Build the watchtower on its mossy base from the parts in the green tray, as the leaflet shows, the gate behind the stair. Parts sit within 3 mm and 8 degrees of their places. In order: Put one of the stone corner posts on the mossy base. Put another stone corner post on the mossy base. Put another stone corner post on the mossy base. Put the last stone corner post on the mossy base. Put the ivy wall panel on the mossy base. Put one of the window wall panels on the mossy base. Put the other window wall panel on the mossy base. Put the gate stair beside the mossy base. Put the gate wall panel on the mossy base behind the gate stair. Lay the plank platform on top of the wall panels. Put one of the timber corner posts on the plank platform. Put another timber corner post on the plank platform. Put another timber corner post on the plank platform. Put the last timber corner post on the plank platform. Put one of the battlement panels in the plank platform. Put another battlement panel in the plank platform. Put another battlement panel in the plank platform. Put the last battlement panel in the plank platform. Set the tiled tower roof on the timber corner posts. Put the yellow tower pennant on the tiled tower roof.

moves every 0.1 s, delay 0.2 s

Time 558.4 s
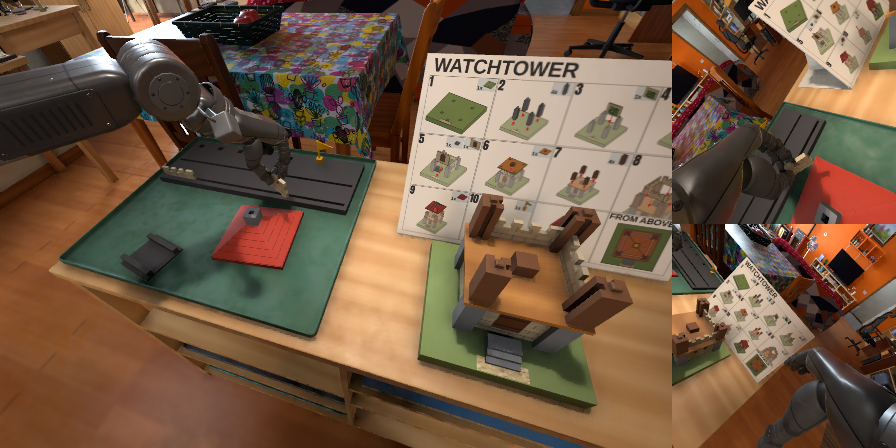C548 R616530275500600500495500600096t515488623i521606624m504606625r487607622l472604602e632539202 L467579350496600503426499433001t515462624i525447625m506446624r490457556l478459551e390529283

L545483469499518499500
L544483470499518500500
L544483470499518500500e526492513
L544483470500518499500e527492512
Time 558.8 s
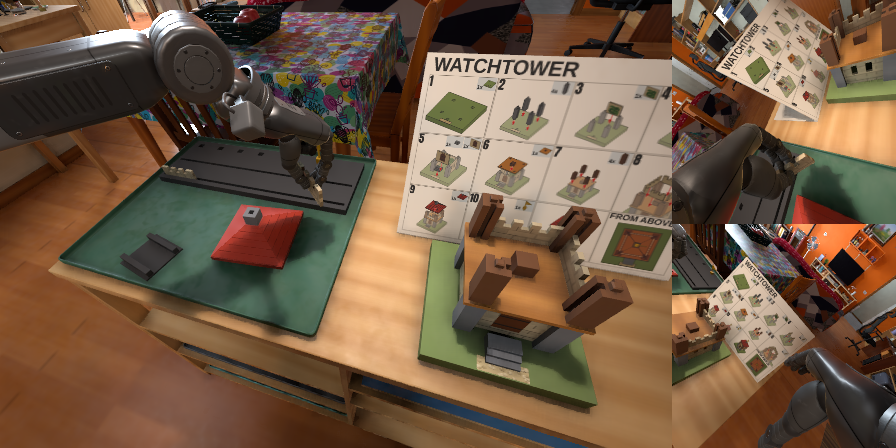C548 R616530275500600500495500600096t515488623i521606624m504606625r487607622l472604602e632539202 L486572338497600503411499454001t515462624i525447625m506446624r490457556l478459551e397525287

L544483470500518499500e529493512
L545484470499518499500e531494512
L545482470499518499500
L544482469500518499500
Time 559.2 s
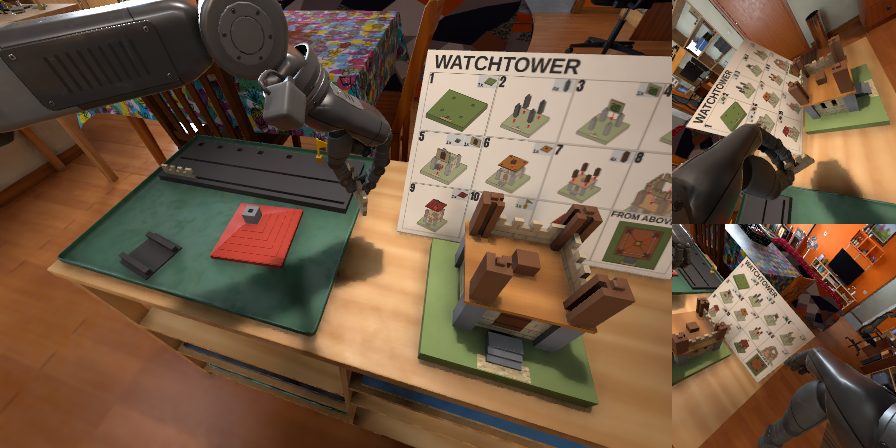C549 R616529275500600500495500600096t515488623i521606624m504606625r487607622l472604602e632539202 L505565325498600503402499479001t515462624i525447625m506446624r490457556l478459551e407521291

L544484469500518499500
L544484470500517499500e542497508
L542486471500517499500e542495505
L539487472500516499500e542496503
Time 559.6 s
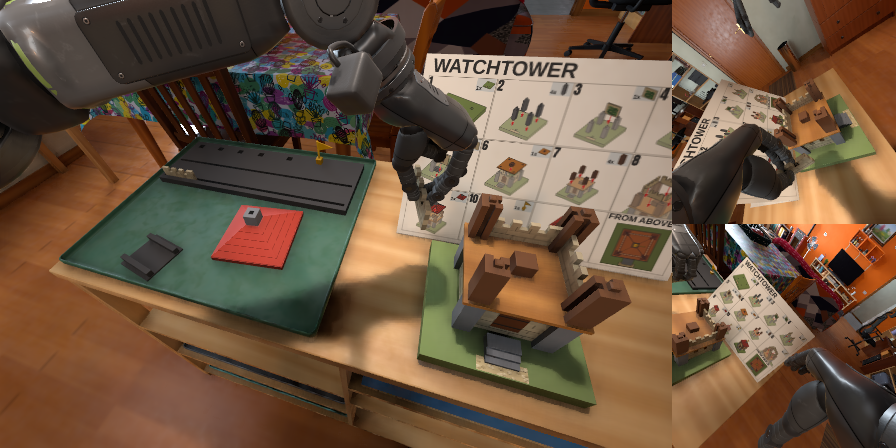C548 R616530275500600500495500600096t515488623i521606624m504606625r487607622l472604602e632539202 L524559313500600503400500504001t515462624i525447625m506446624r490457556l478459551e423520297

L532493477500513499500e535501503
L521500485500509499500i497510496m500507497e525504503
L510501493
hold
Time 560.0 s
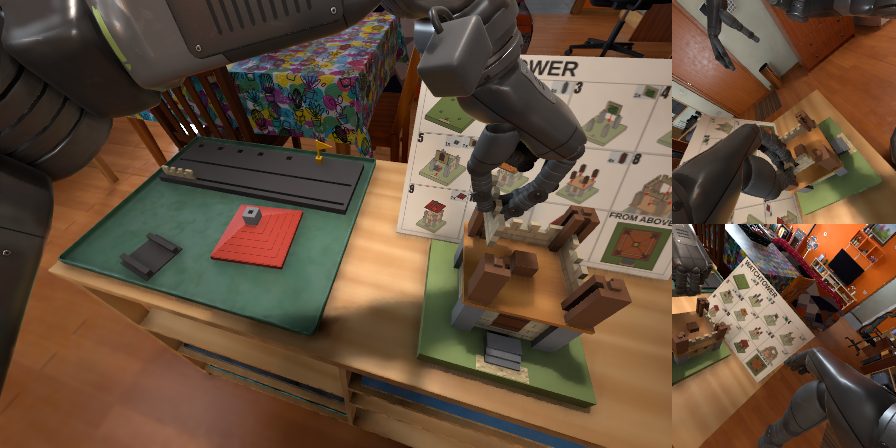C549 R615529275500600500495500600096t515488623i521606624m504606625r487607622l472604602e631539202 L539555302501600502403500526001t515462624i524447625m506446625r490457556l478459551e440519298

L499499499500500500500
hold
L499499499
Lt503483494m499508496r500502501
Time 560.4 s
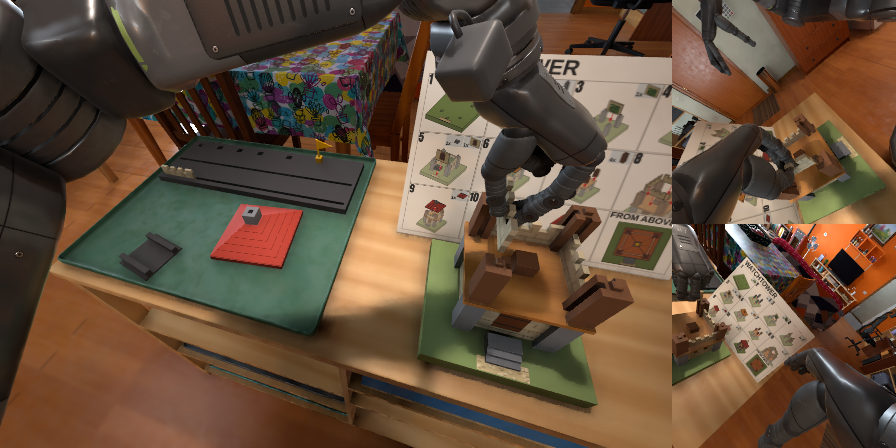C549 R615529275500600500495500600096t515488623i521606624m504606625r487607622l472604602e631539202 L540555302501600502404500527001t515462624i524447625m507445625r490457556l478459551e441519298

hold
hold
Lr500502501
hold
Lr500502501
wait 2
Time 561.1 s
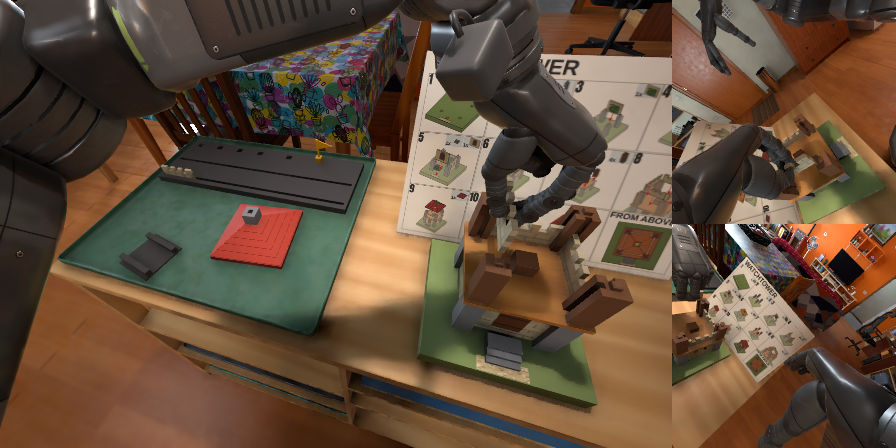C549 R615529275500600500495500600096t515488623i521606624m504606625r487607622l472604602e631539202 L540555302501600502404500527001t515462624i524447625m507445625r490461558l478459551e441519298

hold
hold
hold
hold
L498499499
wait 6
L498500499501498498500
L498500499501496496500
L498500499501496497500
L499501499
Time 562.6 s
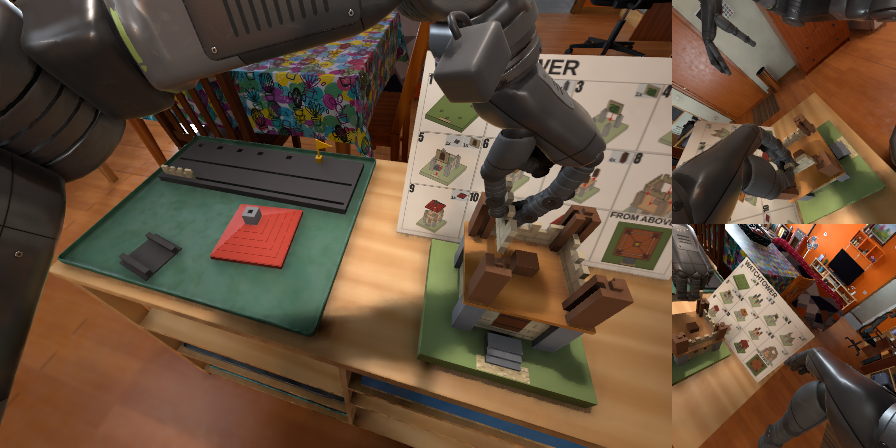C549 R615529275500600500495500600096t515488623i521606624m504606625r487607622l472604602e631539202 L540556302502600503403501526001t515462624i524447625m507445625r490461558l478459551e440519298

L499504499
L499507499
L498505499
hold
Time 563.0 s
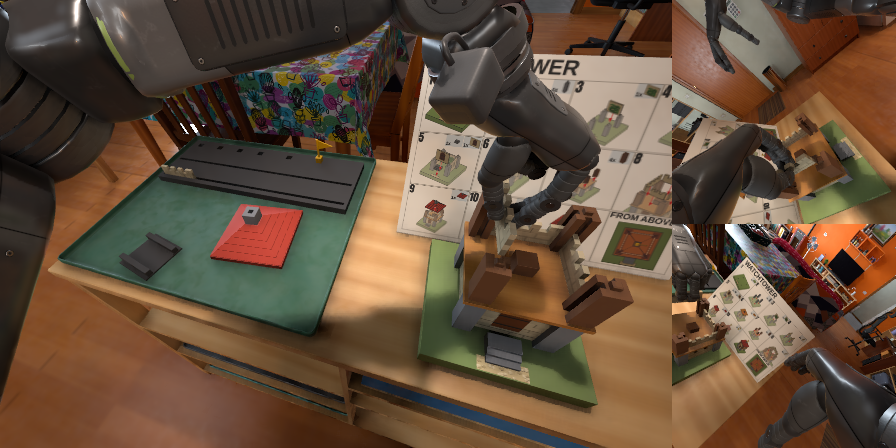C549 R615529275500600500495500600096t515488623i521606624m504606625r487607622l472604602e631539202 L540557302504600504403503523001t515462624i524447625m507445625r490461558l478459551e439519298

hold
L499499499
hold
hold
L499508499
